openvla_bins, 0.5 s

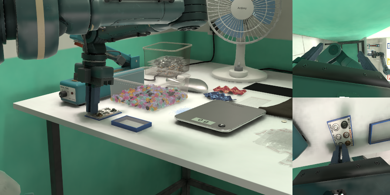R -150 30 1161, -7 98 20, 76 18 -63, 7. L -747 407 800, 27 -9 96, 41 -89 -20, 110. Base. Camera 1125, 0 -96 -28

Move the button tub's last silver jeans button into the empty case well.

129 129 131 98 121 154 0 128 128 128 128 128 128 255 128 128 128
